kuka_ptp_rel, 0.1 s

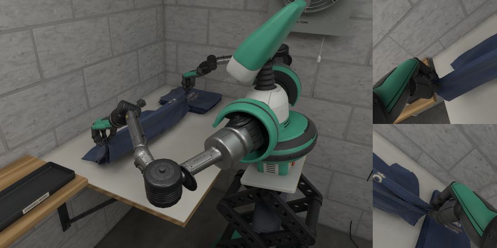R joints -18 105 22 108 71 -39 40, 566 -384 962, 18 -1 -98, 98 -1 18, 2, tips 15 35 125, 21 50 126, 4 53 126, -13 47 121, -28 50 110. L joints 73 70 -56 116 52 -65 48, 571 265 977, 20 -4 -98, -98 0 -20, 0, tips 18 -42 123, 21 -56 127, 3 -51 125, -13 -47 122, -28 -49 109. Torso joints 211. Base. Camera -142 978 1563, 41 -78 -47, -88 -47 1

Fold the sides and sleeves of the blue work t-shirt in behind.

R: PTP_REL {A1 0.80, A2 -1.40, A3 -0.80, A4 1.33, A5 -0.82, A6 -1.26, A7 0.05}
R: GRIP(0.0)
L: PTP_REL {A1 -0.92, A2 1.29, A3 -0.22, A4 1.08, A5 0.20, A6 0.46, A7 0.35}
